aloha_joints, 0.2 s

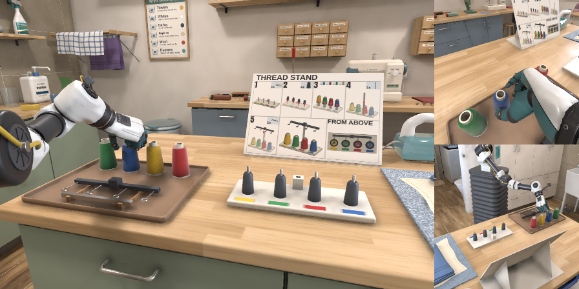R joints 41 2 52 -36 -58 104, 691 -341 87, 58 8 -81, 13 -99 0, 38, tips 15 10 124, 15 83 126, 6 43 74, -10 40 66, -21 39 60. Torso joints 436. Base. Camera -147 -407 317, 94 -22 -28, -23 -97 -2
[0.713, 0.041, 0.904, -0.633, -1.015, 1.813, 0.39, 0.015, 0.010, 0.124, 0.015, 0.083, 0.126, 0.006, 0.043, 0.074, -0.010, 0.040, 0.066, -0.021, 0.039, 0.060, 0.436, 0.000, 0.000, 0.000]

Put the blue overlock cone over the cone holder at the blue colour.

[0.732, 0.038, 0.839, -0.654, -0.977, 1.849, 0.40, 0.015, 0.010, 0.124, 0.015, 0.083, 0.126, 0.006, 0.043, 0.074, -0.010, 0.040, 0.065, -0.021, 0.039, 0.060, 0.436, 0.000, 0.000, 0.000]
